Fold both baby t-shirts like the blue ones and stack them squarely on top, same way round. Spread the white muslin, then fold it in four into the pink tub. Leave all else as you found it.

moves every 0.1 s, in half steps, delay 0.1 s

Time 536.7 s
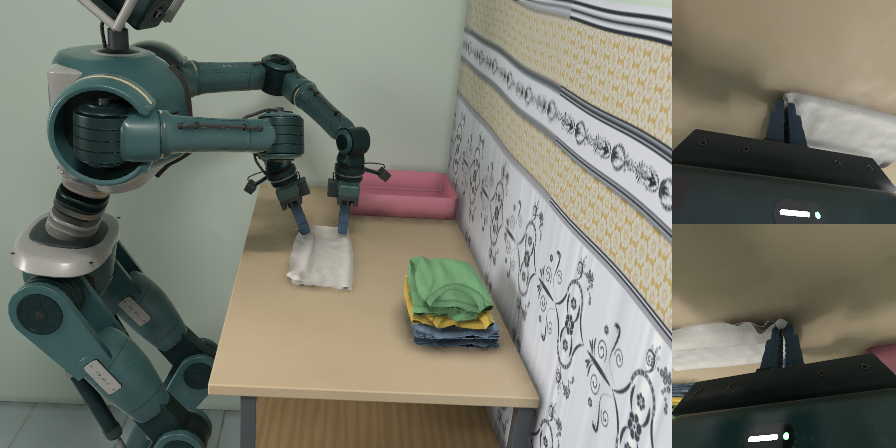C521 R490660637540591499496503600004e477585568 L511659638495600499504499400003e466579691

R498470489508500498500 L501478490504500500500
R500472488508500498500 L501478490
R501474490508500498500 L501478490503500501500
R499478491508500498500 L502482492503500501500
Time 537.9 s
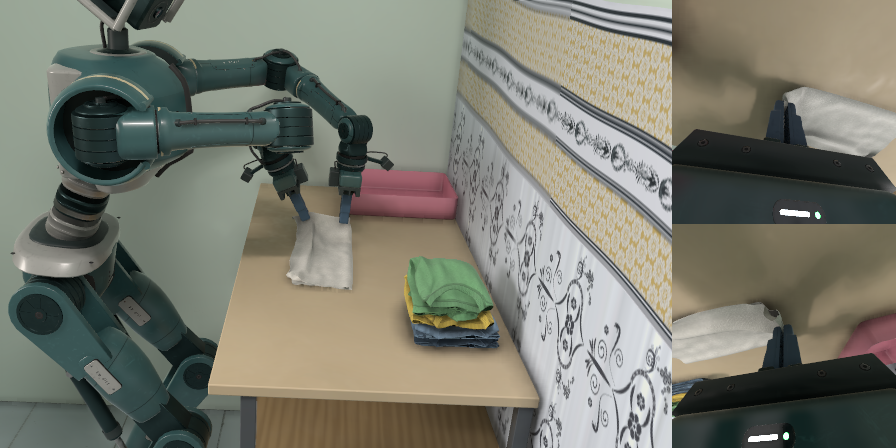C521 R490650633544590508496493600002e481578559 L511651634494600503504503400003e468575688

R500470474506500499500 L500470474506500499500
R500466469508502498500 L500466469508500498500e513474471
R500466469506502499500 L500468469506502499500e513474468
R498472471507500500500 L500472469506502499500
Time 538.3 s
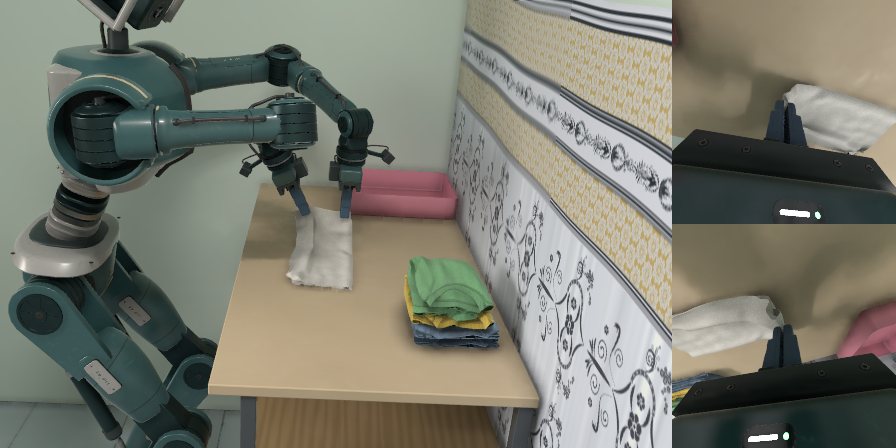C521 R490644628545589512496488599002e483575553 L511645629495600507504508400003e470572684

R500474469507500500500 L500474469506500499500
R500476469506502499500 L500476469509500499500
R499478468506502499500 L500480469509500499500
R499484468506500499500 L500484469506502499500
